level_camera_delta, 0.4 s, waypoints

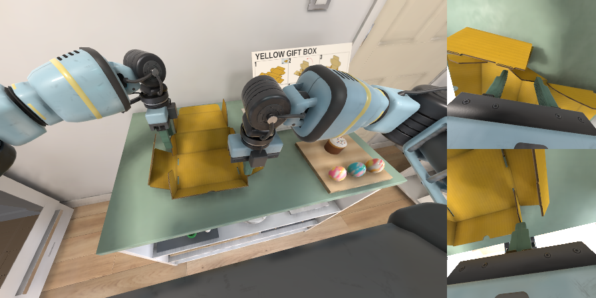R 67 358 228, -1 100 -1, 99 1 15, 0. L -176 357 346, 2 99 -11, -18 11 98, 56. Base. Head -12 50. Camera 455, 0 77 64, 100 0 0

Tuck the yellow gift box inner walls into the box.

R494503527500500500500 L507503472499500500499 B500500500 E499500
